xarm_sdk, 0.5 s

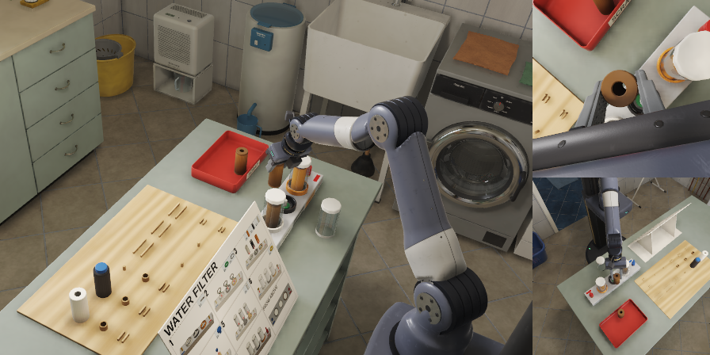R 590 -358 162, 38 -26 -89, -57 -82 0, 37. Base. Camera 155 884 1198, 27 -72 -64, -90 -43 10
arm.set_servo_cartesian([589.6, -358.4, 162.1, -180.0, -27.6, -34.8])
arm.set_gripper_position(287)
base.move(0.0, 0.0, 0.0)

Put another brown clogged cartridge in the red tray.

arm.set_servo_cartesian([707.8, -380.1, 140.3, -179.7, -27.8, -31.1])
arm.set_gripper_position(213)
